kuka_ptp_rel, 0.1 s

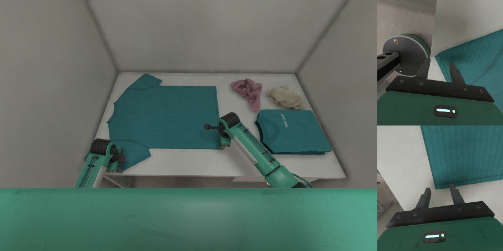R joints 17 19 -35 88 25 -92 -57, 515 -176 863, 0 0 -100, 100 -1 0, 50. L joints -10 20 -4 106 19 -93 98, 391 338 863, 0 0 -100, 100 -1 0, 50. Torso joints 883. Base. Head 0 57. Camera 123 1 1660, 54 0 -84, 0 -100 0

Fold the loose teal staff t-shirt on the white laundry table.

R: PTP_REL {A1 0.09, A2 -0.05, A3 -0.02, A4 -0.35, A5 0.01, A6 0.22, A7 -0.13}
L: PTP_REL {A1 0.13, A2 -0.06, A3 -0.07, A4 -0.21, A5 -0.06, A6 0.08, A7 -0.01}
